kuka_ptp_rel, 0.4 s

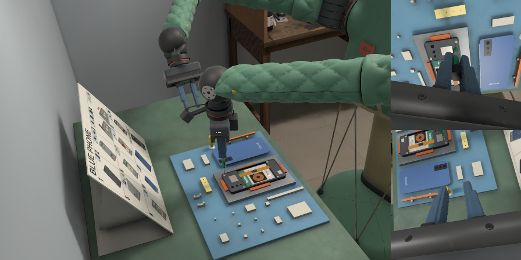R joints 108 59 -104 111 -59 48 -34, 765 -188 158, 19 68 -71, 96 -26 0, 24. L joints 114 24 -113 95 111 -77 26, 799 9 120, 0 1 -100, -61 -80 0, 12. Torso joints 540. Camera 1265 716 829, -39 -70 -60, -83 55 -10

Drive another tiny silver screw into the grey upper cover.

R: PTP_REL {A1 -0.05, A2 -0.01, A3 -0.02, A4 0.00, A5 -0.03, A6 -0.05, A7 -0.01}
L: PTP_REL {A1 3.74, A2 -1.72, A3 -5.44, A4 -0.20, A5 4.35, A6 3.69, A7 45.39}
L: GRIP(0.0)
